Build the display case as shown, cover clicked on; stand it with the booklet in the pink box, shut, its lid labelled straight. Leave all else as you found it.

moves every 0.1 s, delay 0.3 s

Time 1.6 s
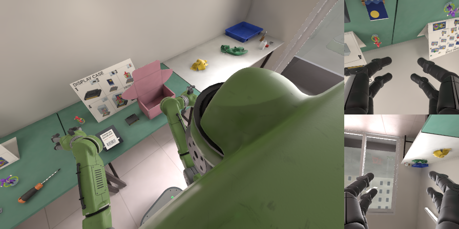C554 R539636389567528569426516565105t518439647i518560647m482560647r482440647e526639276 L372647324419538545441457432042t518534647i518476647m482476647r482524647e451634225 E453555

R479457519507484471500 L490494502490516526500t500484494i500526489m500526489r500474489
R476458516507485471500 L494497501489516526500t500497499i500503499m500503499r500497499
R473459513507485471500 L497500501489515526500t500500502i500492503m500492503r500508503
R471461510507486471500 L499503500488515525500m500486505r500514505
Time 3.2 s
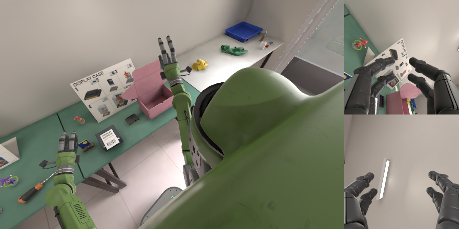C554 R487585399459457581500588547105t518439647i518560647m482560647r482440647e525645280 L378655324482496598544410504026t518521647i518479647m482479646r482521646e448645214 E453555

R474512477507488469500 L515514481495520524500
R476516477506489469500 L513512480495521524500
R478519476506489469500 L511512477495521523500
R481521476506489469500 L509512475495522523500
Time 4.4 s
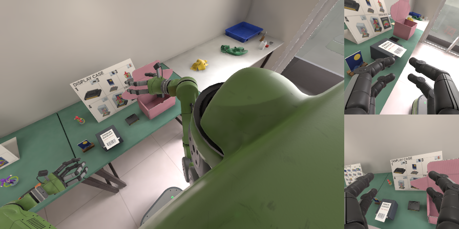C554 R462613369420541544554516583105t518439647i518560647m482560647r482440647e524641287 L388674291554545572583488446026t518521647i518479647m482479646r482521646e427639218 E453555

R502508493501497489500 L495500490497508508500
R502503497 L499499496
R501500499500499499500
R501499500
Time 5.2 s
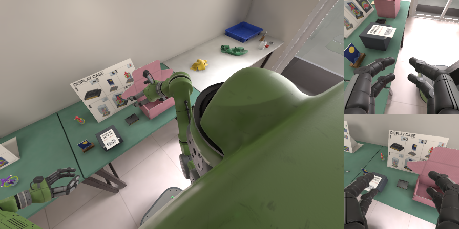C554 R463619365429557541550500587105t518439647i518560647m482560647r482440647e522639290 L385676284556557559574497433026t518521647i518479647m482479646r482521646e422635219 E453555

hold
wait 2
B501500500
L501499500 B507502497
B517504491
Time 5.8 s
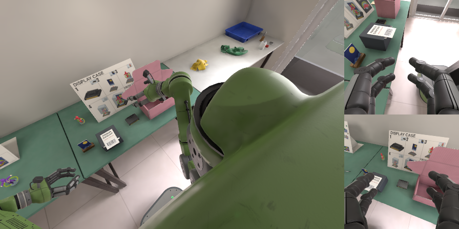C554 R463619365429557541550500587105t518439647i518560647m482560647r482440647e523639290 L385675283556557559574497433026t518521647i518479647m482479646r482521646e422635219 E453555

B528506486
B538508482
B545510479
B549510476
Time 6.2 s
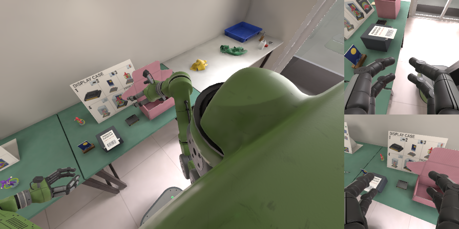C554 R462618366429557541550500587105t518439647i518560647m482560647r482440647e519640292 L384675284556558560574497433026t518521647i518479647m482479646r482521646e418635222 E452555

B550510476
L502499499 B547510477
B542509480
B534507483
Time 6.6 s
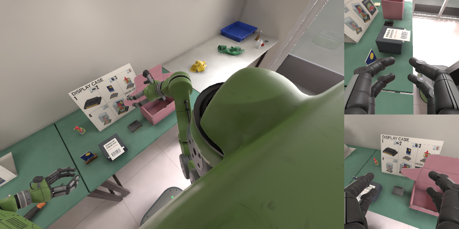C554 R463619365429557541550500587105t518439647i518560647m482560647r482440647e521639291 L386676284556557559574497433026t518521647i518479647m482479646r482521646e420635221 E453555

B525505488
B514503493
hold
hold
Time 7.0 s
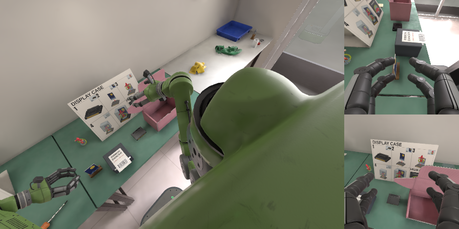C554 R464619365429557541550500587105t518439647i518560647m482560647r482440647e523639289 L386676283556557559574496433026t518521647i518479647m482479646r482521646e423635219 E453555

hold
hold
hold
hold
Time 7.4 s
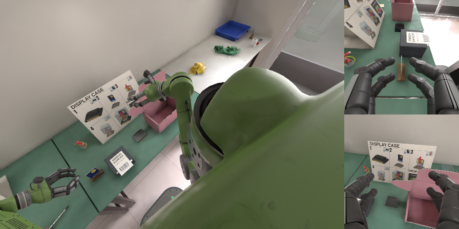C554 R464618365429557541550500587105t518439647i518560647m482560647r482440647e523639289 L386675283556557559574497433026t518521647i518479647m482479646r482521646e423635218 E453555

hold
hold
hold
L501509498
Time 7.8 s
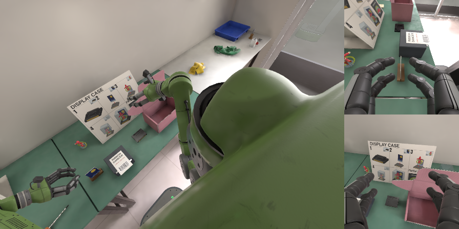C554 R463619365429557541550500587105t518439647i518560647m482560647r482440647e523639289 L386676284556557559574496433026t518521647i518479647m482479646r482521646e422635219 E453555

L500520498
L502523500
L503520502500499501500
L503511502
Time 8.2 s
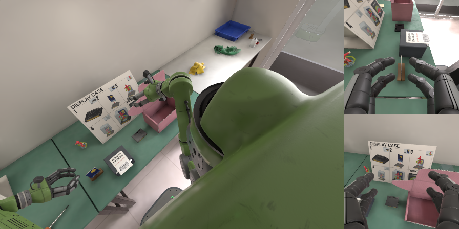C554 R463619365429557541550500587105t518439647i518560647m482560647r482440647e522639290 L385679283556557559574497433026t518521647i518479647m482479646r482521646e421636219 E453555

L502503500
hold
hold
L504504503
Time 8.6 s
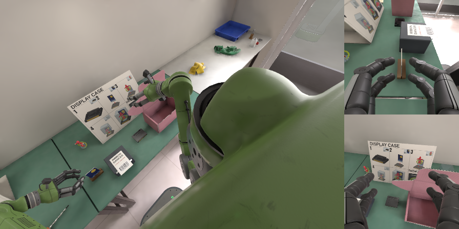C554 R463619365429557541550500587105t518439647i518560647m482560647r482440647e523639289 L386685284556558560575497433026t518521647i518479647m482479646r482521646e422636219 E453555

L507508507
L509509509
L509508509501500500500
L510508508
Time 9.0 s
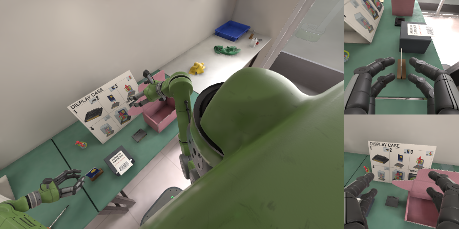C554 R463619365429557541550500587105t518439647i518560647m482560647r482440647e522639290 L387687285556558560575497433026t518521647i518479647m482479646r482521646e423637220 E453555

L509507508
L508507507
L507506506
L505504504
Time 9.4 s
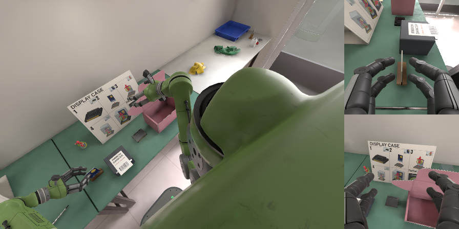C554 R463619365429557541550500587105t518439647i518560647m482560647r482440647e523639289 L391691289556557560574497433026t518521647i518479647m482479646r482521646e425638220 E453555

hold
L501499499
hold
Lt500496500i500503500m500502500r500498500
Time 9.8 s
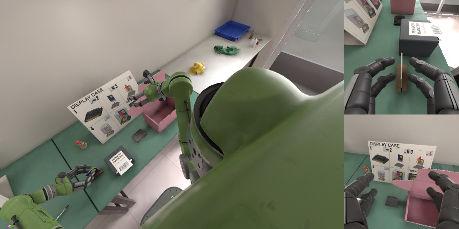C554 R463619365429557541550500587105t518439647i518560647m482560647r482440647e523639289 L393693292556557560575497433026t518521647i518479647m482479646r482521646e425638221 E453555

Lt500494500i500505500m500505500r500495500
Lt500494500i500505500
Lt500494500i500505500m500505500r500495500
Lt500494500i500505500m500505500r500495500
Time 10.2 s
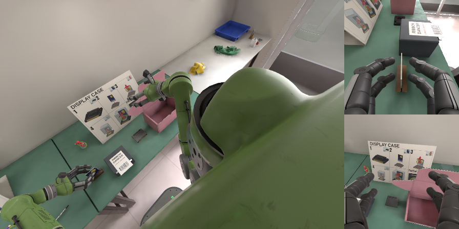C554 R463619365429557541550500587105t518439647i518560647m482560647r482440647e523639290 L393693291556557560575498433023t518519647i518480647m482480646r482520646e426638221 E453555

Lt500494500i500505500m500505500r500495500
Lt500494500i500506500m500505500r500495500
Lt500494500i500506500m500505500r500495500
Lt500495500i500506500m500505500r500495500
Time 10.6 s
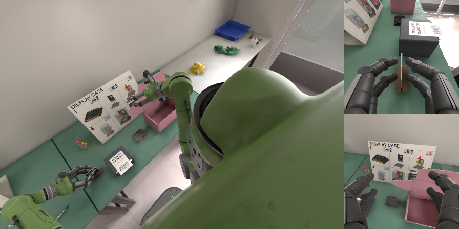C554 R463619365429557541550500587105t518439647i518560647m482560647r482440647e523639289 L393693291556557560575497433008t518511647i518487647m482487647r482513647e426638221 E453555

Li500506499m500505500r500495500
Lt500499499i500501499m500505500r500495500
Lt500494497i500508497m500505498r500495498
Lt500487494i500517492m500514493r500486493
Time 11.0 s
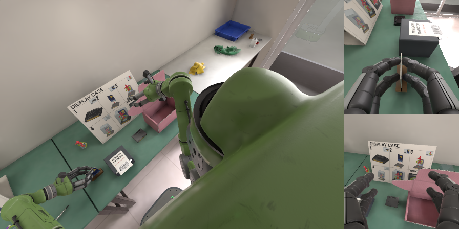C554 R463619365429557541550500587105t518439647i518560647m482560647r482440647e523639290 L393693291556557560575498433000t518506648i518491648m482491647r482509647e425638221 E453555

Lt500482490i500525486m500522487r500478487
Lt500481490i500526486m500523487r500478487
Lt500482490m500522487
hold
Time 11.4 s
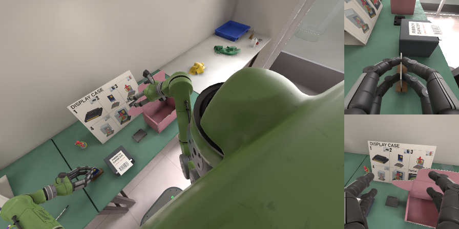C554 R463619365429557541550500587105t518439647i518560647m482560647r482440647e523639289 L393693291556557560575498433000t518505647i518492647m482493647r482506646e426638221 E453555

hold
L501493500i500525486
L501485500
L501480499
L501475499
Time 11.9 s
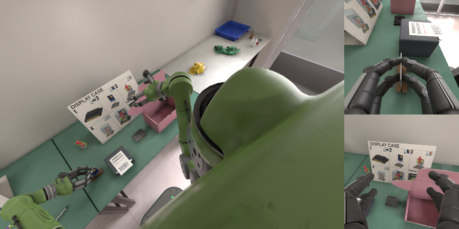C554 R463619365429557541550500587105t518439647i518560647m482560647r482440647e523639289 L393693291556557560575497433000t518504647i518492647m482494646r482506646e426638221 E453555

L500467499
L500461499
L500459499500500499500
L501462499
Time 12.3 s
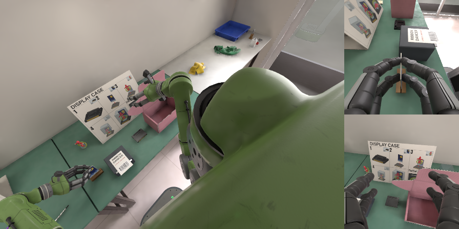C554 R463619365429557541550500587105t518439647i518560647m482560647r482440647e523639289 L393683291555557560575498434000t518504647i518492647m482494646r482506646e428638220 E453555

L501470500
L501479500
L500489500
hold
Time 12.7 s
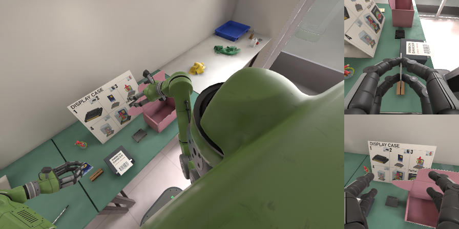C554 R463619365429557541550500587105t518439647i518560647m482560647r482440647e522639290 L393667291555557561575497434000t518504647i518492647m482494646r482506646e428636220 E453555

hold
hold
L501499499
B504493497
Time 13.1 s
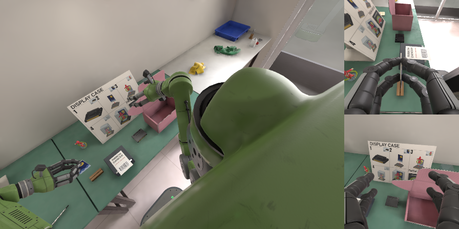C554 R463619365429557541550500587105t518439647i518560647m482560647r482440647e523639290 L393663292556557560575497434000t518504647i518492647m482494646r482506646e427635220 E453555

B510482492
B516469486
B521459481
B525451478
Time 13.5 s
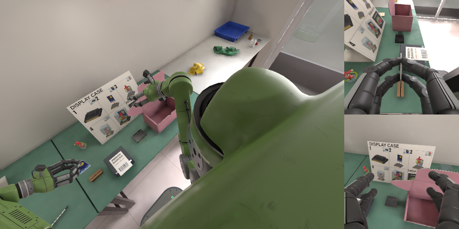C554 R463618366429557541550499587105t518439647i518560647m482560647r482440647e523640293 L393663293556556561575497434000t518504647i518492647m482494646r482506646e428635223 E453555

B527446476
B527446475
B525449477
B523455480
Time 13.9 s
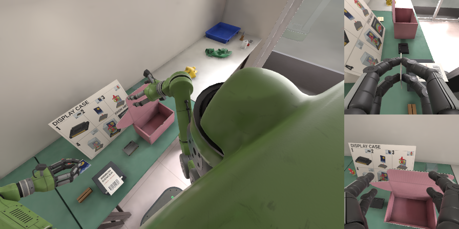C554 R463619365429557541550500587105t518439647i518560647m482560647r482440647e521639286 L393663291556557560575497434000t518504647i518492647m482494646r482506646e427635215 E453555

B519463483
R499498496 B513475488
B506488494
hold
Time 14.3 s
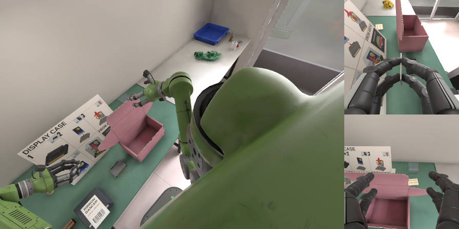C554 R463619364429557541550500587105t518439647i518560647m482560647r482440647e522639288 L393663291556557560575497434000t518504647i518492647m482494646r482506646e427635218 E453555

hold
hold
hold
hold
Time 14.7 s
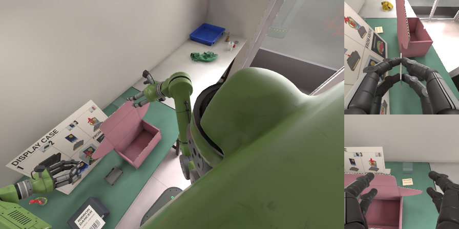C554 R463618365429557541550500587105t518439647i518560647m482560647r482440647e523639290 L393663291556557561575497434000t518504647i518492647m482494646r482506646e427635221 E453555

hold
hold
L501499498
hold
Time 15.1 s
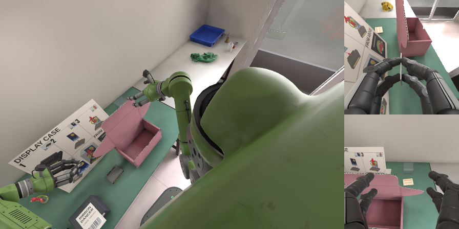C554 R463619365429557541550500587105t518439647i518560647m482560647r482440647e522639289 L393663291556557560575497434000t518504647i518492647m482494646r482506646e427635220 E453555

hold
L501504496501499499500
L503511493501497496500
L506520487502494493500
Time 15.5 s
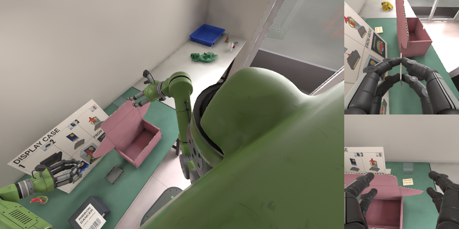C554 R463619365429557541550500587105t518439647i518560647m482560647r482440647e523639290 L393663292556557560575497434000t518504647i518492647m482494646r482506646e427635220 E453555

L509528481502492491500
L515529480500492489500
L521526485498493487500
L522522502497495486500
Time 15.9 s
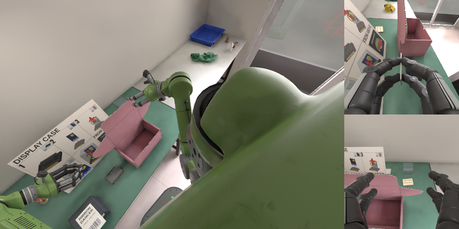C554 R463619365429557541550500587105t518439647i518560647m482560647r482440647e523639289 L395671286556550566579491440000t518504647i518492647m482494646r482506646e432639215 E453555

L520518522496496486500
L515515531496497488500
L512514528496497491500
L507514517498498494500
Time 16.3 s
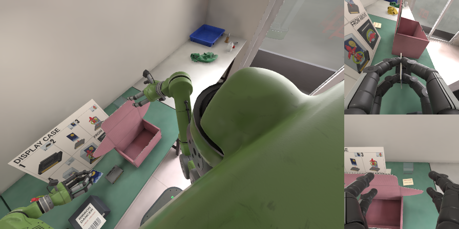C554 R463619365429557541550500587105t518439647i518560647m482560647r482440647e522639290 L403681288560541569580473447000t518504647i518492647m482494646r482506646e436641215 E453555

L503513506
L501508500
L501503499
hold
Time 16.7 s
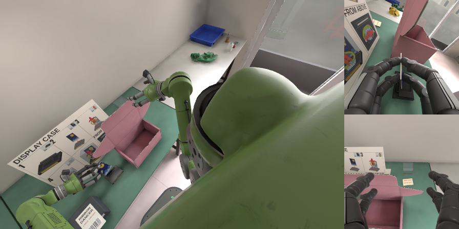C554 R463619365429557541550500587105t518439647i518560647m482560647r482440647e523639289 L407687296562537569578463450000t518504647i518492647m482494646r482506646e433641218 E453555

hold
hold
hold
hold
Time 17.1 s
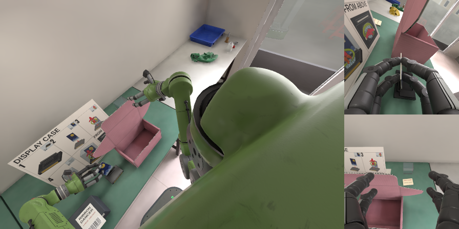C554 R463619365429557541550500587105t518439647i518560647m482560647r482440647e522639290 L407688296562537569578463450000t518504647i518492647m482494646r482506646e433641218 E453555

L501501499501499502500
L502503500502499503500
L502503500
L501503500
L500503499
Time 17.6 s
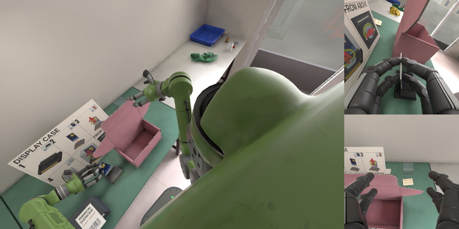C554 R463619365429557541550500587105t518439647i518560647m482560647r482440647e523639290 L407689296560538570579465450000t518504647i518492647m482494646r482506646e434641218 E453555

L500502499
hold
L500501500t500483491i500526485m500522487
hold
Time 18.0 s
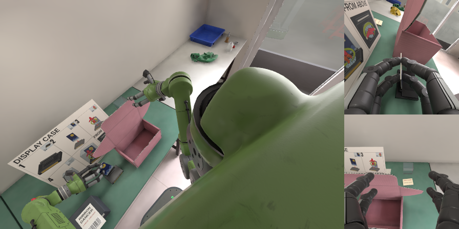C554 R463619365429557541550500587105t518439647i518560647m482560647r482440647e522639290 L407690296560538571580466450000t518504647i518492647m482494646r482506646e434641218 E453555

L500501500
L500501499501499501500
L501501499502499502500
L503499497503500505500
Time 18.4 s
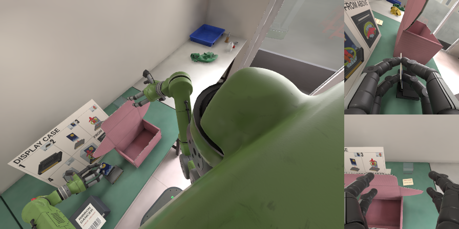C554 R463619365429557541550500587105t518439647i518560647m482560647r482440647e522639290 L407690296560538571580466450000t519504647i518492647m482494646r482506646e433641218 E453555

L505498495505500509500
L506498494507500511500
L507499493508500511500
L507499493507500512500
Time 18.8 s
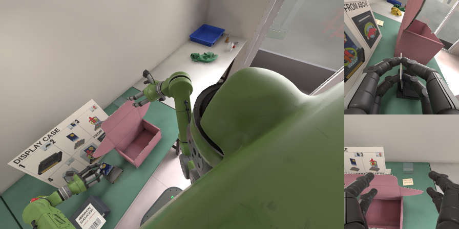C554 R463619365429557541550500587105t518439647i518560647m482560647r482440647e523639290 L407691296558538572582472450000t519504647i518492647m482494646r482506646e437643216 E453555

L506499494506500512500
L506500496504501511500
L506500498501501509500
L505500500498500507500
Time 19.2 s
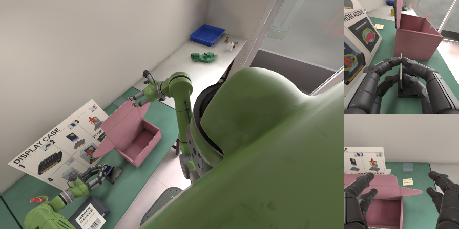C554 R463619365429557541550500587105t518439647i518560647m482560647r482440647e522639290 L410690293550541576585492448000t519504647i518492647m482494646r482506646e445645212 E453555

L504501501496500506500
L503501502495500505500
L503501503495500504500
L502501503495500503500
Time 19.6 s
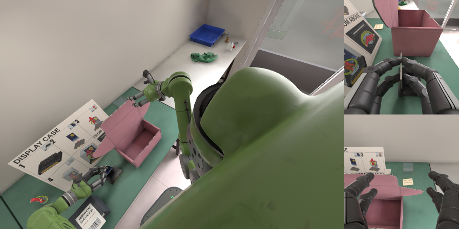C554 R463619365429557541550500587105t518439647i518560647m482560647r482440647e522639290 L411691293545547576585503447000t519504647i518492647m482494646r482506646e450645210 E453555

L502501502496500502500
L501501500498500502500
L501500499499500501500
L501500499
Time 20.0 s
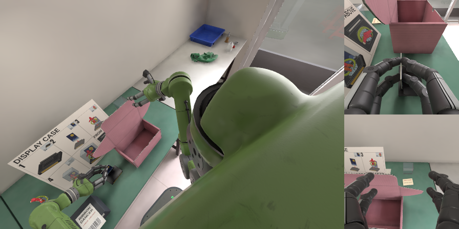C554 R463619365429557541550500587105t518439647i518560647m482560647r482440647e522639290 L412692294543555572585504447000t519504647i518492647m482494646r482506646e451645210 E453555

hold
hold
hold
Lt500491496i500514494m500511495r500489495
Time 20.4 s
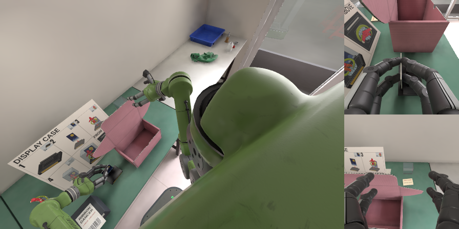C554 R463619365429557541550500587105t518439647i518560647m482560647r482440647e522639290 L412692295542556571585504447000t519505647i518492647m482494646r482506646e451645210 E453555

Lt500501500i500501500m500501500r500499500
Li500499500m500499500r500501500
Lt500501500i500499500m500499500r500501500
Lt500501499i500498499m500498499r500502499
Lt500502499i500498499m500498499r500502499
Lt500511499i500492499m500491500r500510500
Lt500510500r500509501
Lt500507500i500495500m500494501r500506501
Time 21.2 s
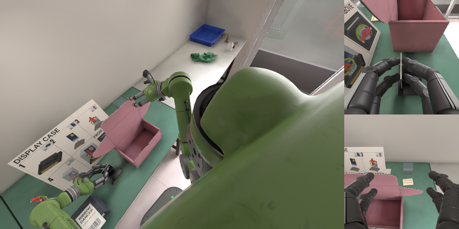C554 R463619365429557541550500587105t518439647i518560647m482560647r482440647e522639290 L412692294542556571585504447001t519507647i518490647m482491646r482509646e451645210 E453555

hold
hold
hold
hold
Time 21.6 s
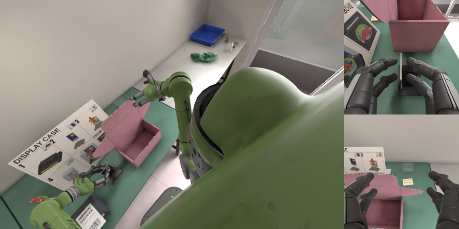C554 R463619365429557541550500587105t518439647i518560647m482560647r482440647e522639290 L412692294542556571585504447018t519517646i518483646m482484646r482517646e451645210 E453555

E510499
E532497
E563494
E595491
E623489
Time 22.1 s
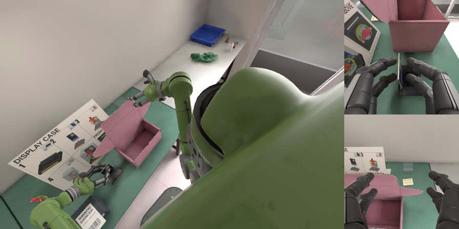C554 R465619366430557542551500586105t518439647i518560647m482560647r482440647e523640289 L414692296544556570583504445018t519517646i518483646m482483646r482517646e450645211 E454555

E643487
E653486
E651486
E638487
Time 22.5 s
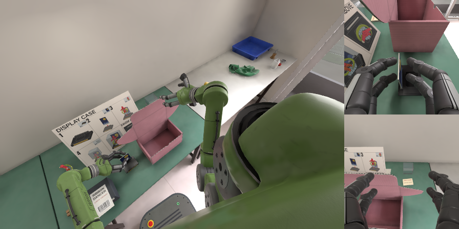C552 R521620369452557567581500558105t518439647i518560647m482560647r482440647e544640275 L446693326568556547555504416018t519517646i518483646m482483646r482517646e446646233 E477552

E616489
E586492
E552495
hold
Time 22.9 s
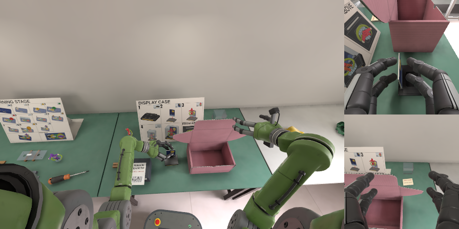C548 R599621330502557582600500498105t518439647i518560647m482560647r482440647e561641241 L512694340583556497494504400018t519517646i518483646m482483646r482517646e457647265 E514549

hold
hold
hold
hold
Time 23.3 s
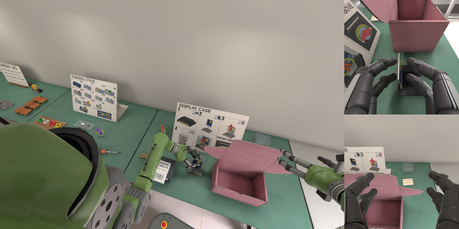C547 R619621304521557579597500475105t518439647i518560647m482560647r482440647e561642227 L537694334580556478471504404018t519517646i518483646m482483646r482517646e466647275 E527548

hold
L492494501t500504500i500497500m500497500r500503500
L485489504t500505500i500495500m500495500r500505500
L479485506500499500500
L476483509500497500500
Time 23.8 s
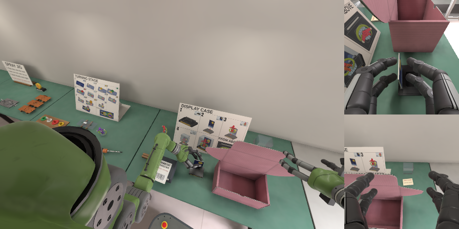C547 R619621303521557579597500474105t518439647i518560647m482560647r482440647e561642226 L536693334579556478470504405019t519517646i518483646m482483646r482517646e466647275 E527548

L475481513500492500500
L475480516501487500500
L477482518501484500500
L479484519501482500500
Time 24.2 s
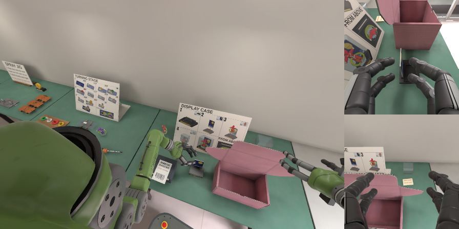C547 R619621303521557579597500474105t518439647i518560647m482560647r482440647e561642226 L527686338581556483476504403027t519521646i518479646m482479646r482522646e464647273 E527548

L480484522501482500500
L479485524500482500500
L479487528500482500500
L479488530500482500500
